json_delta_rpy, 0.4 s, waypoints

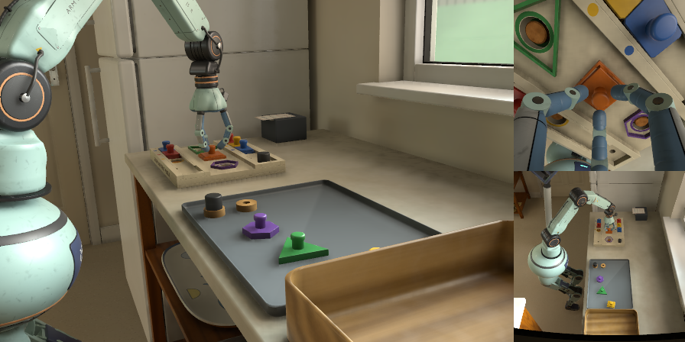R 406 286 58, -1 0 -100, 23 -97 0, 32, tips 0 -24 146, 21 12 147, -20 12 146. Base. Camera 43 -945 321, 36 90 -26, 92 -38 -5

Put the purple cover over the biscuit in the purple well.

{"arm": {"position": {"x": -5.3, "y": -36.4, "z": 30.3}, "grip": 0.25, "thumb": {"thumb_x": 0.0, "thumb_y": -2.0, "thumb_z": 0.0}, "index": {"index_x": 0.6, "index_y": 0.2, "index_z": 0.0}, "middle": {"middle_x": -2.0, "middle_y": 1.0, "middle_z": 0.0}}}
